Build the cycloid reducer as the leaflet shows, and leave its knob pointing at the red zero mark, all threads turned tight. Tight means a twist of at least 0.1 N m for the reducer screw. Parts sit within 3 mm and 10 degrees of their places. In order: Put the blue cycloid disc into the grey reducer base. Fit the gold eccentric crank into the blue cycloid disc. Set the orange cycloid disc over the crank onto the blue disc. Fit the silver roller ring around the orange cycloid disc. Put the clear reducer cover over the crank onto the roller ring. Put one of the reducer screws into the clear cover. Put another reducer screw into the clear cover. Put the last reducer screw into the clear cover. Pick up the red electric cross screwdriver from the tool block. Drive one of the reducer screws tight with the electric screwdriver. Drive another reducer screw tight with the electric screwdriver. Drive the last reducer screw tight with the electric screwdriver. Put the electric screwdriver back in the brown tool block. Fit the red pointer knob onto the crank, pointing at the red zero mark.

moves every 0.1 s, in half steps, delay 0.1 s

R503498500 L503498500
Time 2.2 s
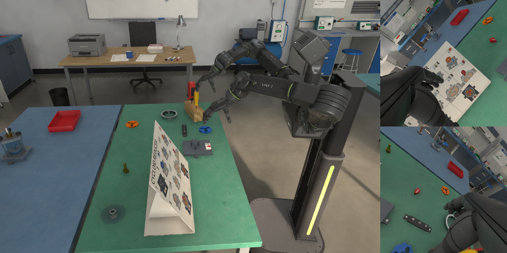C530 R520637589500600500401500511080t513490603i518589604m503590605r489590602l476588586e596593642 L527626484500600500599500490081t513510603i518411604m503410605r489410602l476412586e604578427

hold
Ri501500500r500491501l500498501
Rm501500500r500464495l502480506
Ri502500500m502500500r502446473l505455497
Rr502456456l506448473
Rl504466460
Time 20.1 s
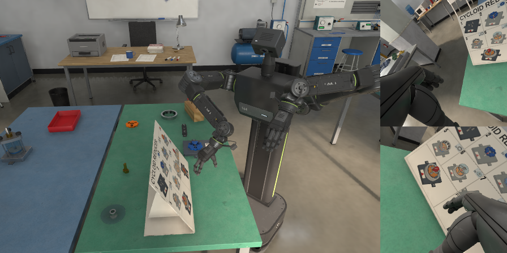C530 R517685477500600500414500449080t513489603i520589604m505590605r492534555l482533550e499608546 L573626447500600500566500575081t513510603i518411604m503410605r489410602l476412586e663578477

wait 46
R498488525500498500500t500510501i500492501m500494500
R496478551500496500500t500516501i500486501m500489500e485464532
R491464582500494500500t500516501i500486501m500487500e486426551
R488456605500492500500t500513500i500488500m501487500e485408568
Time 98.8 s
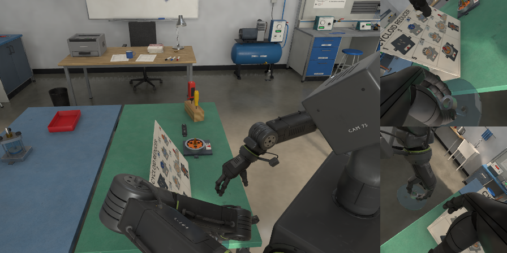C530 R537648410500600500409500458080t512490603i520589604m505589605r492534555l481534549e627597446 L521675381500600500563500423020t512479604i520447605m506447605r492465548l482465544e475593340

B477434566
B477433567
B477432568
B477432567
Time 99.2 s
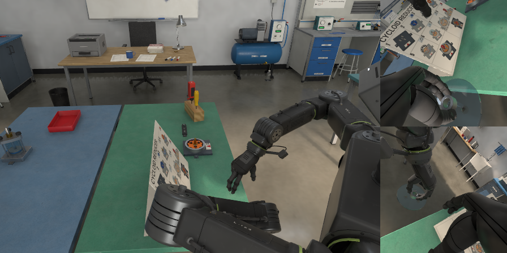C530 R545648415500600500417500444080t512490603i520589604m505589605r492534555l481534549e627597463 L534675383500600500575500434020t512479604i520447605m506447605r492465548l482465544e492593336

B477433566
B477435564
B478438562
B479441559
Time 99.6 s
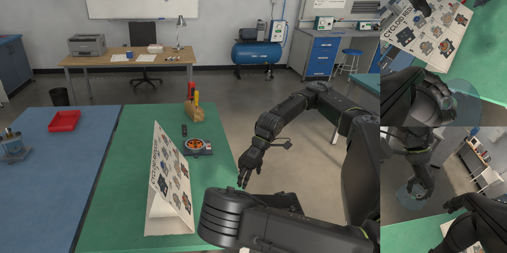C530 R553648423500600500431500427080t512490603i520589604m505589605r492534555l481534549e623597489 L549674390500600500588500452020t512479604i520447605m506447605r492465548l482465544e521593334

B480445555
B482450550
B484456544
B486462538
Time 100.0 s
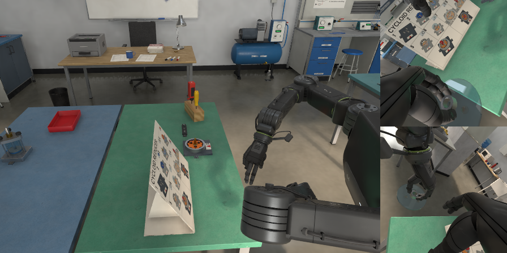C530 R558648429500600500443500418080t512490603i520589604m505589605r492534555l481534549e617597505 L559675396500600500594500465020t512479604i520447605m506447605r492465548l482465544e540593336

B487468532
B490475526
B493482519
B496489511
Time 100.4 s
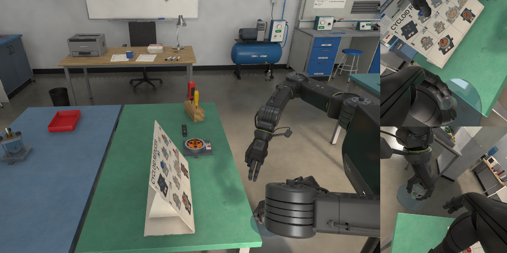C530 R560648432500600500449500414080t512490603i520589604m505589605r492534555l481534549e612597513 L563674399500600500596500473020t512479604i520447605m506447605r492465548l482465544e549593338

hold
B501496501
B503492501
B504485502
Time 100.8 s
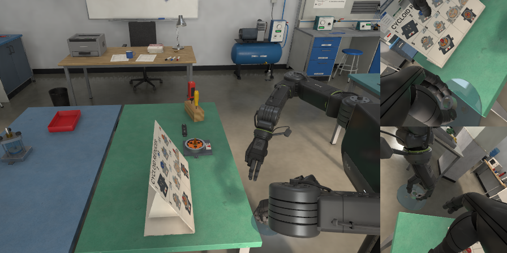C530 R559648433500600500450500413080t512490603i520589604m505589605r492534555l481534549e612597515 L563675400500600500597500474020t512479604i520447605m506447605r492465548l482465544e550593340

B506479503
B507473504
B509468505
B511463506
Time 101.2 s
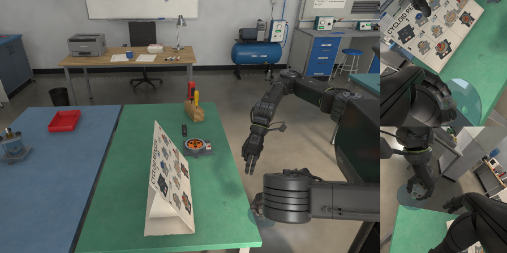C530 R557648444500600500451500413080t512490603i520589604m505589605r492534555l481534549e609597526 L561675411500600500597500475020t512479604i520447605m506447605r492465548l482465544e548593350

B512458507
B513453507
B515449508
B516445508
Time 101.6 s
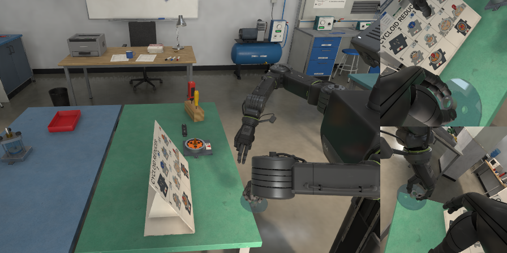C530 R553648458500600500453500412080t512490603i520589604m505589605r492534555l481534549e604597539 L557675425500600500597500477020t512479604i520447605m506447605r492465548l482465544e546593363

B516442509
B517439509
B518437510
B519435510
